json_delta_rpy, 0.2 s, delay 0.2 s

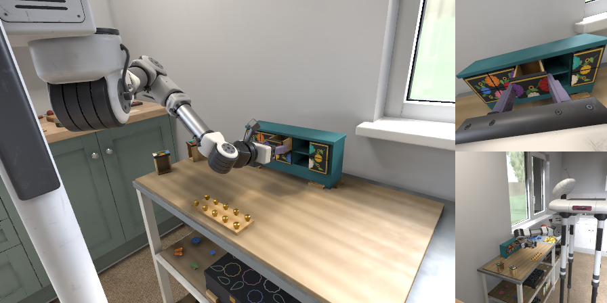R 719 -34 137, 99 -1 -17, -1 -100 0, 59. Base. Camera 99 -490 427, 63 69 -36, 71 -70 -8

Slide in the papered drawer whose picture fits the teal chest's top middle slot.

{"arm": {"position": {"x": 6.2, "y": 0.1, "z": -0.4}, "rotation": {"roll": 0.0, "pitch": 0.3, "yaw": 0.2}, "grip": 0.67}}
